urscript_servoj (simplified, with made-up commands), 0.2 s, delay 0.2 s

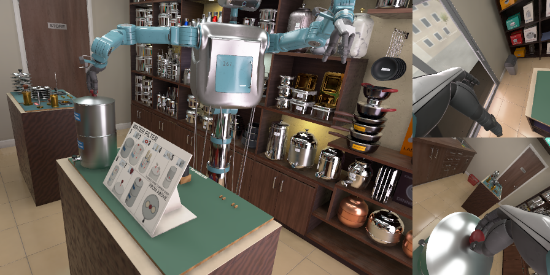R joints 93 107 -106 92 -114 106 -39, 128 -688 379, 1 0 -100, -91 -41 -1, 26, tips 15 24 124, 24 65 125, 6 66 125. L joints 99 18 -71 46 -104 71 -157, 661 146 608, 1 -18 -98, -99 14 -3, 72, tips 15 13 123, 15 -106 124, 6 -44 75. Torso joints 606. Base. Camera 1462 -494 632, -91 25 -34, 24 97 7
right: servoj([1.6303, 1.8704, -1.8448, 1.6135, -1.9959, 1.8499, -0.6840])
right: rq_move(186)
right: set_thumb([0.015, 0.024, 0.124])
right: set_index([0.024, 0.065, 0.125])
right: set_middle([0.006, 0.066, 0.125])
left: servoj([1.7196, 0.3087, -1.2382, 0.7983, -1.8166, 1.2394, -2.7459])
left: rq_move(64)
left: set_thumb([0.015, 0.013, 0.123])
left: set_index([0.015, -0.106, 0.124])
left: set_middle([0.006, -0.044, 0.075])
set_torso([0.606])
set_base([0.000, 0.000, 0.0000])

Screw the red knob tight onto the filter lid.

right: servoj([1.6088, 1.6540, -1.9053, 1.0257, -1.4757, 1.9503, -0.1002])
right: rq_move(227)
right: set_thumb([0.020, 0.058, 0.112])
right: set_index([0.021, 0.048, 0.120])
right: set_middle([0.005, 0.051, 0.120])
left: servoj([1.7216, 0.3050, -1.2383, 0.7945, -1.8165, 1.2406, -2.7461])
left: rq_move(63)
set_base([0.000, 0.000, -0.0002])
